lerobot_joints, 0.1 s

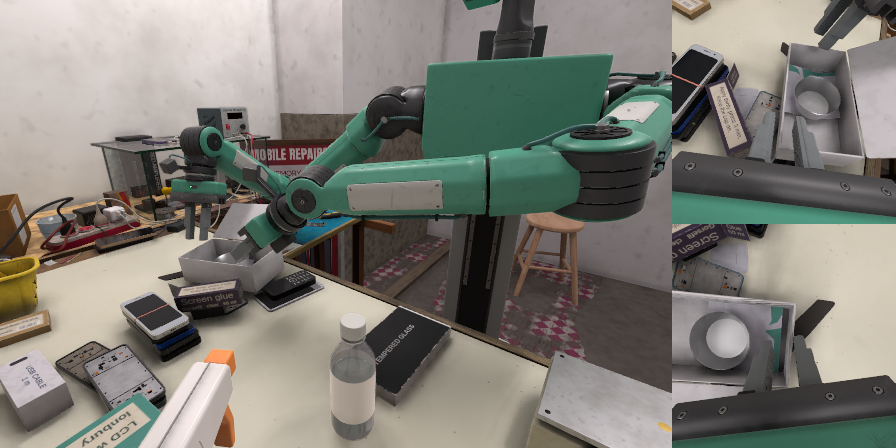R joints -12 49 41 113 61 -106 161, 410 -608 94, 32 4 -95, 24 -97 4, 22. L joints 81 -20 -97 67 -90 33 -7, 466 -433 109, -3 -77 -63, -100 3 2, 20. Torso joints 532. Camera 934 -33 376, -86 -38 -35, -40 92 -2
{"right_j1.pos": -11.6, "right_j2.pos": 48.8, "right_j3.pos": 41.2, "right_j4.pos": 113.5, "right_j5.pos": 60.8, "right_j6.pos": -106.1, "right_j7.pos": 160.6, "right_grip.pos": 20, "left_j1.pos": 81.2, "left_j2.pos": -19.6, "left_j3.pos": -96.8, "left_j4.pos": 67.3, "left_j5.pos": -89.6, "left_j6.pos": 32.6, "left_j7.pos": -7.5, "left_grip.pos": 19, "t1.pos": 531.8}

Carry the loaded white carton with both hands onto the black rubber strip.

{"right_j1.pos": -13.0, "right_j2.pos": 53.1, "right_j3.pos": 38.2, "right_j4.pos": 112.4, "right_j5.pos": 63.4, "right_j6.pos": -104.7, "right_j7.pos": 155.2, "right_grip.pos": 20, "left_j1.pos": 81.2, "left_j2.pos": -19.6, "left_j3.pos": -96.9, "left_j4.pos": 67.4, "left_j5.pos": -89.7, "left_j6.pos": 32.5, "left_j7.pos": -7.4, "left_grip.pos": 19, "t1.pos": 532.4}
